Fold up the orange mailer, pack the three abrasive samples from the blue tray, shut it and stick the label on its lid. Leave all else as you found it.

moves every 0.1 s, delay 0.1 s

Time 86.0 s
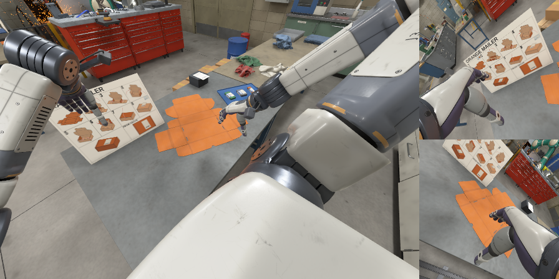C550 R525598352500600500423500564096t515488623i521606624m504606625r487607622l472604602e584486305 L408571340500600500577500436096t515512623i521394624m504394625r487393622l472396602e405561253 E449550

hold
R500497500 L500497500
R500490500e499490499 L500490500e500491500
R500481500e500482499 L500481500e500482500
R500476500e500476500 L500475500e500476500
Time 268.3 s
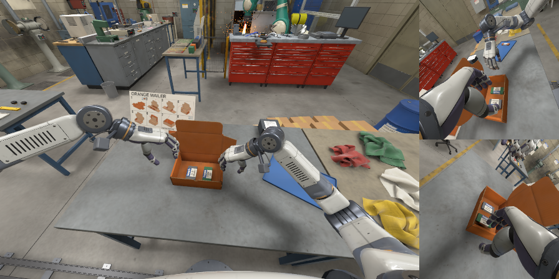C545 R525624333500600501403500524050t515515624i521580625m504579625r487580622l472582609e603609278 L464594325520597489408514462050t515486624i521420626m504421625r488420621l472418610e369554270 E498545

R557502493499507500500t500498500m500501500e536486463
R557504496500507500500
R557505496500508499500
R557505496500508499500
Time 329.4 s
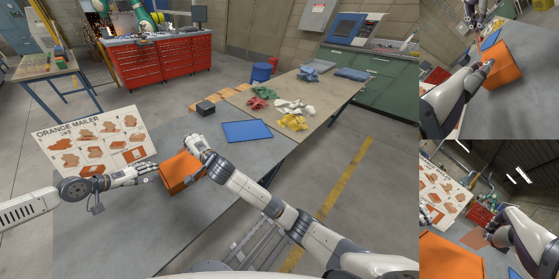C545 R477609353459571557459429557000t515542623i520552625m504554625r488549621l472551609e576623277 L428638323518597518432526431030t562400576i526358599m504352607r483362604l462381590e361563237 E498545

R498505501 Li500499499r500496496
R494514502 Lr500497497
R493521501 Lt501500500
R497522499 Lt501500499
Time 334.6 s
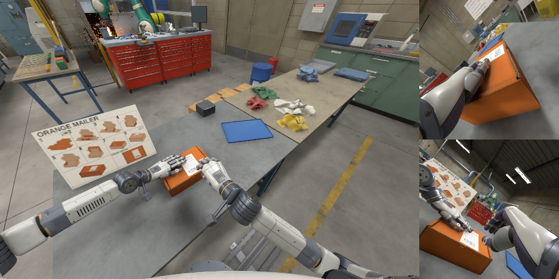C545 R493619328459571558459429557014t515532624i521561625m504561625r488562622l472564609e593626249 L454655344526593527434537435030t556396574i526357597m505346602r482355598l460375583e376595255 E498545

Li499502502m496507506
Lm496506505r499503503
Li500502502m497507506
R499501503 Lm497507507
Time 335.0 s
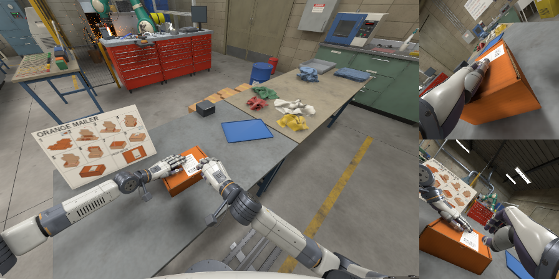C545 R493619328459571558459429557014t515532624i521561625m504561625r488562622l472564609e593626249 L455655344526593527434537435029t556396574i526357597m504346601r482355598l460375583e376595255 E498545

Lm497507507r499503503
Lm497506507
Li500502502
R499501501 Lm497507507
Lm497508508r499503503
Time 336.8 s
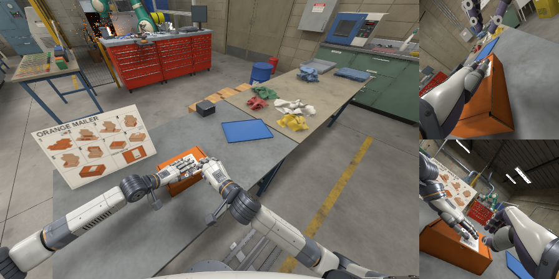C545 R493619328459571557458429557014t515532624i521561625m504561625r488562622l472564609e593626249 L468650333524594524434534433029t556396574i527357597m504347602r483355597l460375583e381604249 E498545

L500512500
L500511500
L500511500
L500509500m501501502
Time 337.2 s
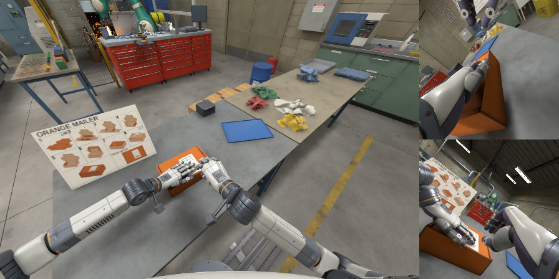C545 R493619328459571557458429557014t515532624i521561625m504561625r488562622l472564609e593626249 L468654332524594524434534433030t556396574i527357597m504347601r483355597l460375583e382605248 E498545

Lm501501502
Li499501501m501501502r500502502
Li499501502m501503504r500503503
Li499502502r500503504
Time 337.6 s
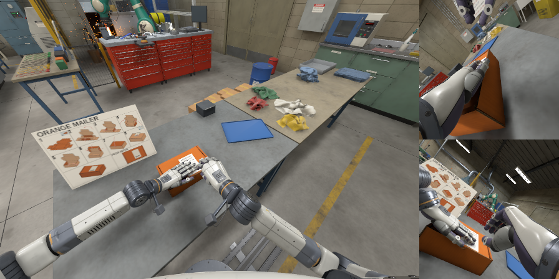C545 R493619328459571557458429557014t515532624i521561625m504561625r488562622l472564609e593626249 L468656332525593526435536433031t556396574i527355595m504344599r483353595l460375583e382606247 E498545

Li499502503
Li500502502
R502499502t500494500i500507500m500507500r500507500l500506500 L499503500i500502503r500503504
R511493506t500482500i500518500m500514500r500516500l500517500 L500493500m500504505
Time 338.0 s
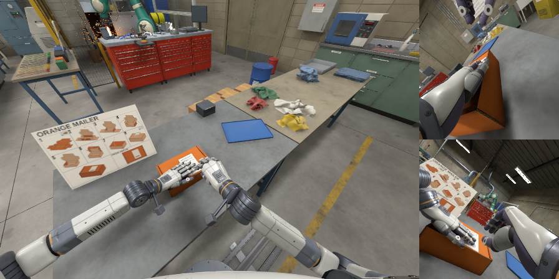C545 R493619328459571557458429557014t515532624i521561625m504561625r488562622l472564609e593626249 L468655332525593526435536433031t556396574i527356596m504344600r482354596l460375583e382606247 E498545

R522486511t500478500i500522500m500520500r500522500l499519500 L499483499r500504504
R529482513m500516500l500516500 L498474498r500504504
R528482513m500510500 L494471495i500499498m500500499r500500499
R518488507 L484472487499500501500m500499498r500498497
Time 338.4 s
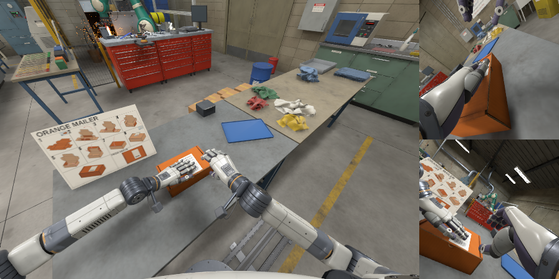C545 R502613332459571557459429557056t515511624i521583625m504581626r488583622l472585610e600622252 L467648331524594525434534433028t556396574i527357598m505348604r483358601l460375583e381604247 E498545

R507494503m500502500 L472473480498500502500i500499498m500498498
L464474474497500502500
R499500500500501500500 L461473471498501502500
L460474470498501502500m500500499r500499500
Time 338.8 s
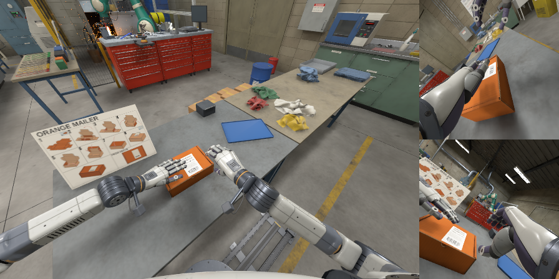C545 R505611333459571557459429557060t515509624i521584625m504584625r488584622l472587610e605619254 L456638323522595523434531432030t556396574i527356596m505346602r483356597l460375583e371591243 E498545

L461473469497500502500m500499498
L461474470497500502500m500499499
L463475472497500503500m500500501
L475484482m500501501
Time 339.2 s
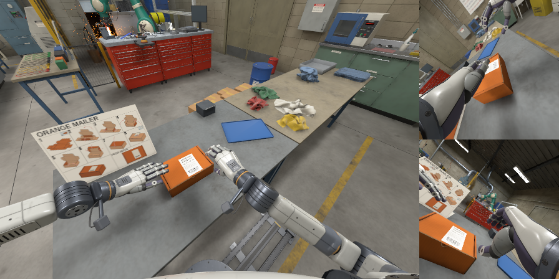C545 R505611333459571558459429558060t515509624i521584625m504584625r488584622l472587610e605619254 L440627311519596520433528431031t556396574i527356596m505345600r482355597l460375583e361560234 E498545

hold
hold
L500501500
hold
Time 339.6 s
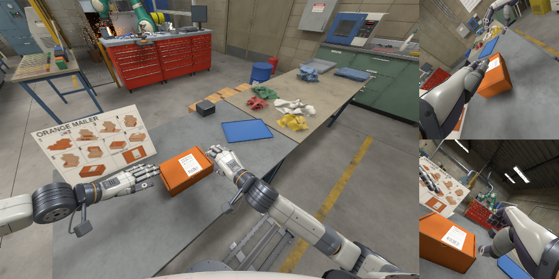C545 R505611333459571558459429558060t515509624i521584625m504584625r488584622l472587610e604619253 L436624308518597519432526431030t556396574i527356596m505346602r482355597l460375583e360545232 E498545

hold
hold
R501500499
L500501499
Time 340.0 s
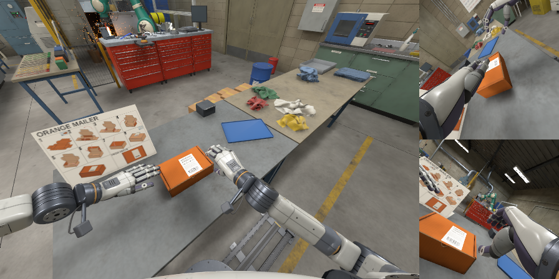C545 R505611333459571558459429558060t515509624i521584625m504584625r488584622l472587610e604619254 L436624308518597518432526431030t556396574i527356596m505346602r482355597l460375583e360545232 E498545

hold
hold
hold
R500500500
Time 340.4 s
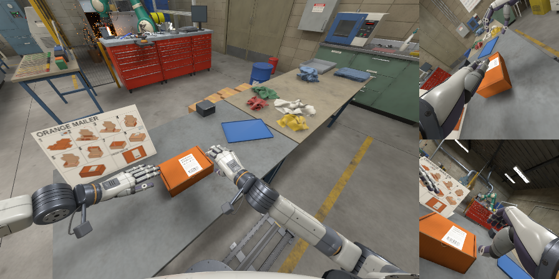C545 R505611333459571558459429558060t515509624i521584625m504584625r488584622l472587610e605619253 L436625308518597518432526431030t556396574i527356596m505346602r482355597l460375583e360544232 E498545

hold
hold
hold
hold
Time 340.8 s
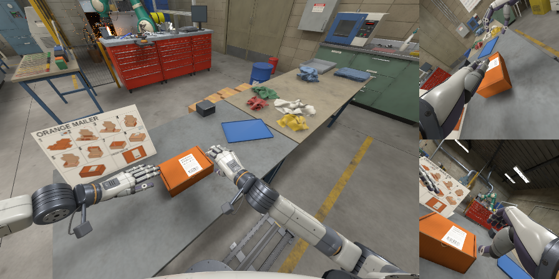C545 R505611333459571558459429558060t515509624i521584625m504584625r488584622l472587610e605619253 L436625308518597518432526431030t556396574i527356596m505346602r482355597l460375583e360544232 E498545

hold
hold
hold
hold
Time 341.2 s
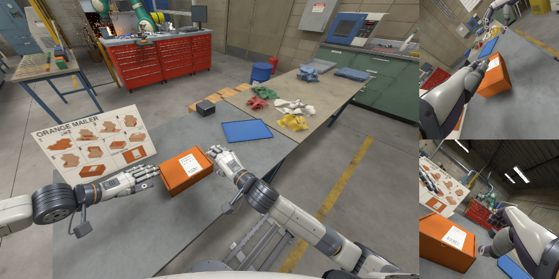C545 R505611333459571558459429558060t515509624i521584625m504584625r488584622l472587610e605619253 L436625308518597518432526431030t556396574i527356596m505346602r482355597l460375583e360544232 E498545

done
